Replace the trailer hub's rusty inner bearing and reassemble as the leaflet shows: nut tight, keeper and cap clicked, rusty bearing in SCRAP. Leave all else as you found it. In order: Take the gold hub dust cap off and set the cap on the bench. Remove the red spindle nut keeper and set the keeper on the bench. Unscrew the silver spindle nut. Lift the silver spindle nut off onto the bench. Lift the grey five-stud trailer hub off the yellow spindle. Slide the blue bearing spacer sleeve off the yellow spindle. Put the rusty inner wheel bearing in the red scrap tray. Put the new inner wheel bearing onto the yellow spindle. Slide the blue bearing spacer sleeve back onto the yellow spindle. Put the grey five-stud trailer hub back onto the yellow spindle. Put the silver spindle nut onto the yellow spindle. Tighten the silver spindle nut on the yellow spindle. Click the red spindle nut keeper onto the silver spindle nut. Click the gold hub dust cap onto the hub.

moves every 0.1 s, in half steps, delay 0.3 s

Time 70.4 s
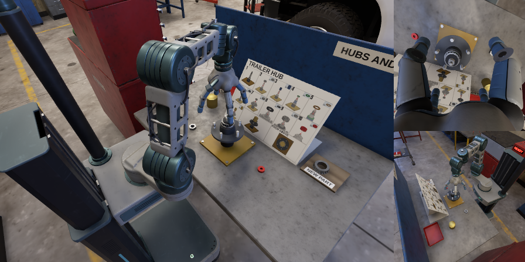C544 R513631413500600500479500598160t500408658i592500657m500592657r408500657e477554352

R500594500501522498500
R498594499501522498500
R499576502500518500500
R499554502500510500500
R500528500501504498500
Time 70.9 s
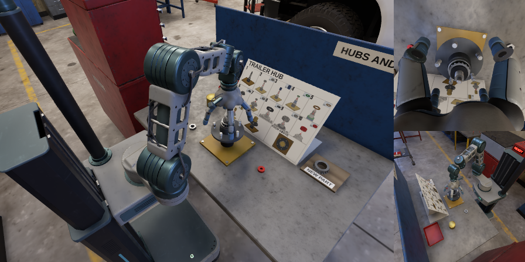C544 R517651411500600500499500600160t500408658i592500657m500592657r408500657e480557355

hold
hold
hold
Rt500511500i488500500m500488500r512500500
hold
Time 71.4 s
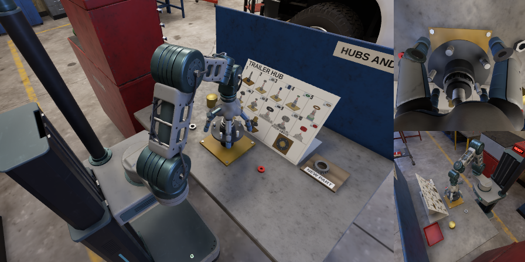C544 R517661411500600500506500600160t500408658i592500657m500592657r408500657e482559359

Rt500510500i489500500m500489500r511500500
Rt500510499i489500499m500489499r511500499
Rt500510500i490500500m500490500r510500500
Rt500504501i491500502m500491502r509500502
Rt500519502i467500501m500468501r532500501
Rt500535500i445500495m500446495r554500495
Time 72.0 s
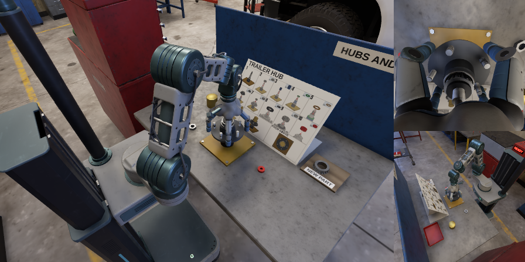C544 R517661411500600500506500600137t500422658i578500658m500578658r422500658e482559359

Rt500540498i439500491m500441491r560500491
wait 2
R500478500
R500454500
R501418503
R499392502
R499368502
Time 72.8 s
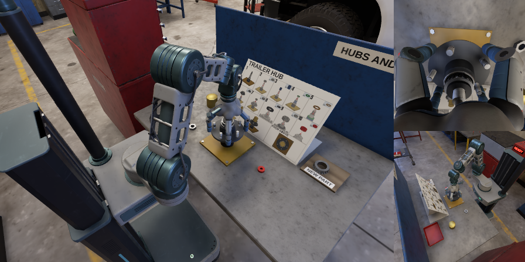C544 R517660411500600500505500600131t500424658i575500658m500574658r425500658e482559359

R500372500
R501392496
R500418486
R501444467
R501468445
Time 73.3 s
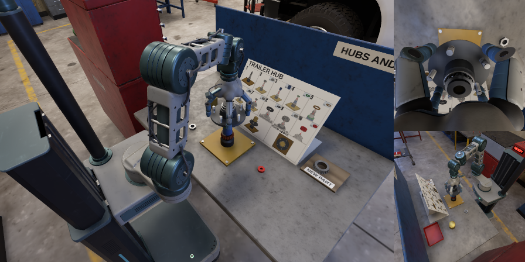C544 R517636411500600500505500600131t500424658i575500658m500574658r425500658e478555352

R502484419
R503490403
R504490394
R504492391
R505498392
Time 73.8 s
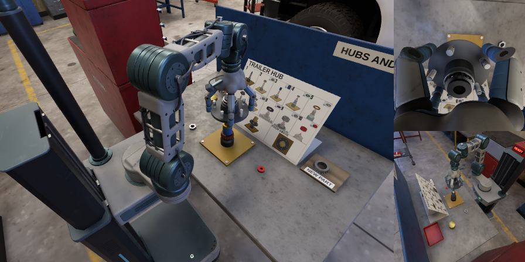C544 R517626400500600500505500600131t500424658i575500658m500574658r425500658e473553343

R504508394
R504528406
R502550419
R502572441
R501586462
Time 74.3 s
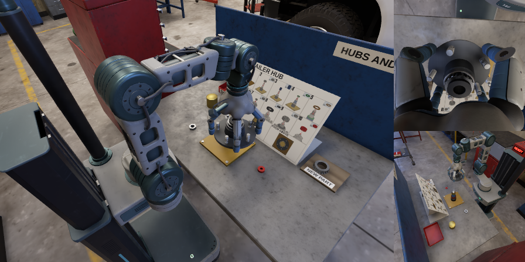C544 R519628372500600501505499600131t500424658i575500658m500574658r425500658e461552330

R501594481
R499596494
R500594500e551516525
R501588503
R499568502
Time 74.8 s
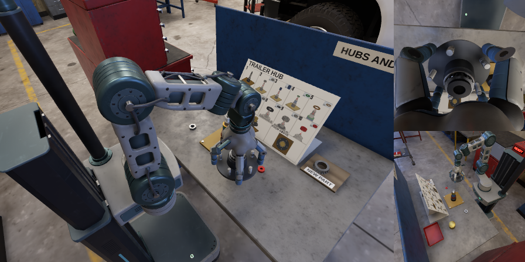C544 R519650358500600501505499600131t500424658i575500658m500574658r425500658e461553330

R497546501
R499526502
R499512502
R499498502e502510501
Re494508498
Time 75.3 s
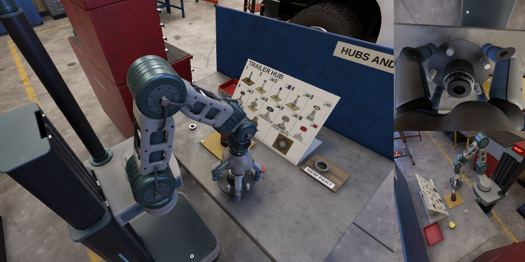C544 R519673358500600500505500600131t500424658i575500658m500574658r425500658e474556336

R497490501
Re496506499
hold
hold
R499500502t500519501i469500500m500469500r531500500
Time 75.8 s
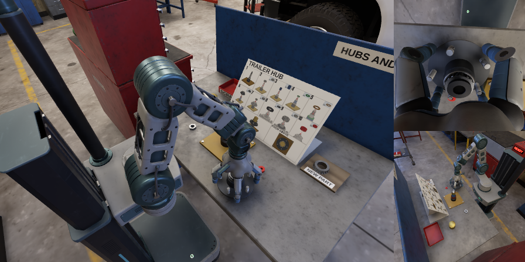C544 R519676358500600500506500600131t500424658i575500658m500574658r425500658e476557337

Rt500501500i499500500m500501500r499500500
Rt500498500i502500500m500502500r498500500
Rt500496500i504500500m500504500r496500500
Rt500490500i510500500m500510500r490500500
R498500499t500488500i512500500m500512500r488500500
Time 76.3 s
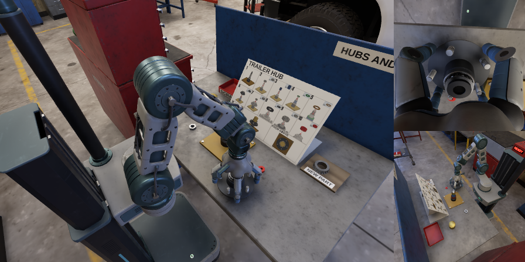C544 R519676358500600500506500600135t500422657i577500658m500576658r423500658e476557337

Rt500493500i508500500r491500500
hold
R500488500
R500466500
R500438500
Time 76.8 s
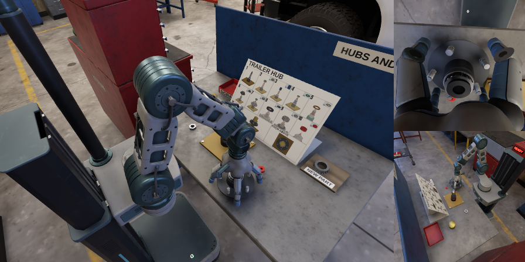C544 R519676358500600500505500600160t500410657i590500658m500589658r411500658e476557337

R500418500
R500418500
R500434500
R500458500
R500480500
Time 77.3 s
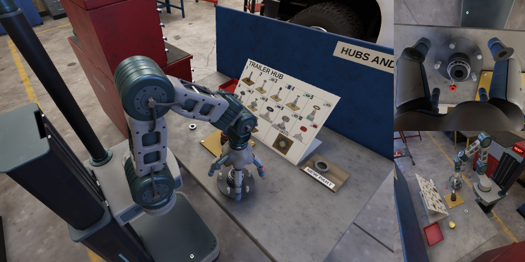C544 R519663358501600500506500600160t500410658i590500658m500589658r410500658e468555333

hold
hold
hold
R500478500t500512500i489500500m500489500r511500500
R500452500
R501426503t500511499i489500499m500490499r510500499
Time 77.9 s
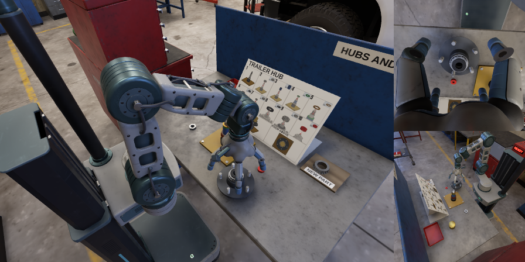C544 R519655358500600500506500600160t500410658i590500658m500589658r410500658e463554331

R500414510t500511499i490500499m500491499r509500499
R500416532t500512500i489500500m500490500r510500500
R496428555t500513500i488500500m500489500r511500500
R497454580t500513500i488500500m500489500r511500500
R495478596t500512500i488500500m500489500r511500500
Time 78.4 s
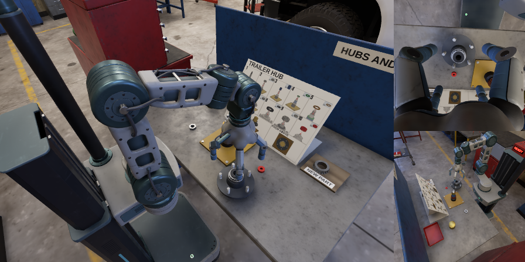C544 R519639359501600500506500600128t500428657i574500657m500575658r425500658e458553328

R495494603t500512500i488500500m500489500r511500500
R496498606t500512500i488500500m500489500r511500500
R494500605t500511500i488500500m500488500r512500500
R494500605t500505500i488500500m500488500r512500500
R495500596t500504500i495500500m500489500r512500500
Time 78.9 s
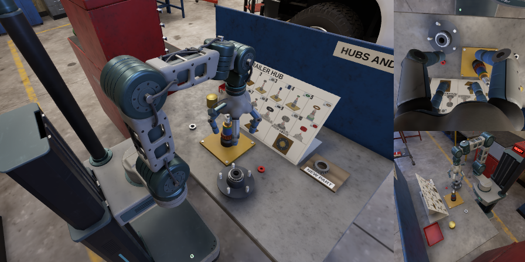C544 R518631382500600500506500600092t500448657i557500658m500559658r441500658e464553333

R496504584i495500500m500494500r506500500
R495516564t500501500m500498499r502500499
R496530545t500508498i486500497m500488497r512500497
R499550523t500501500i498500500m500498500r502500500
R502568508
